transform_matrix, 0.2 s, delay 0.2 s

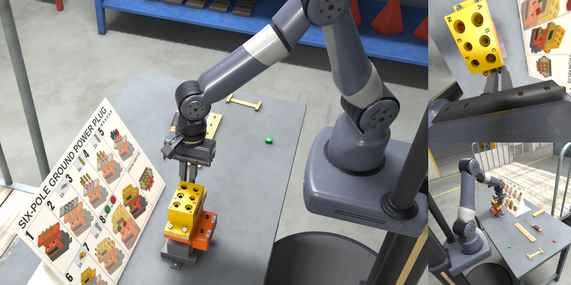R 443 270 968, 0 14 -99, 100 0 0, 10. Base. Camera 187 1100 1893, 17 -72 -68, -96 -27 4
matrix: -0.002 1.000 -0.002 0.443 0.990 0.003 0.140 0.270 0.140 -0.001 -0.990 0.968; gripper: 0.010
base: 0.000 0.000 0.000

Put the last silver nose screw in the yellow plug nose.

matrix: -0.004 1.000 -0.002 0.443 0.990 0.004 0.140 0.270 0.140 -0.001 -0.990 0.963; gripper: 0.007
